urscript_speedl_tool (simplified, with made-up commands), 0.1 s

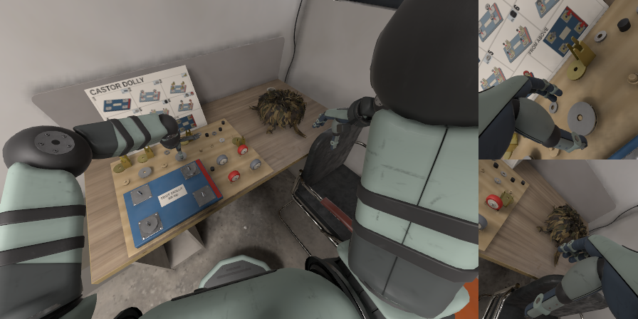R 263 344 361, 0 100 0, -22 0 97, 81, tips 13 -10 103, 18 89 104, 3 90 105, -11 90 102. L -269 531 461, -1 100 0, 55 0 -84, 66, tips 13 0 105, 20 -78 106, 5 -79 105, -9 -34 55. Base. Camera 595, 0 79 61, 100 0 0

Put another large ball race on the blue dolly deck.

right: speedl(in_tool([0.000, 0.000, 0.000, 0.00, 0.00, 0.00]), a=5)
right: rq_move(0)
right: set_thumb([0.000, 0.000, 0.000])
right: set_index([0.000, 0.000, 0.000])
right: set_middle([0.000, 0.000, 0.000])
right: set_ring([0.000, 0.000, 0.000])
left: speedl(in_tool([0.002, 0.003, 0.060, 0.00, 0.00, 0.00]), a=5)
left: rq_move(63)
left: set_thumb([0.000, -0.030, 0.000])
left: set_index([0.000, 0.032, 0.000])
left: set_middle([0.000, 0.010, 0.000])
left: set_ring([0.000, 0.000, 0.000])
set_base([0.000, 0.000, 0.00])
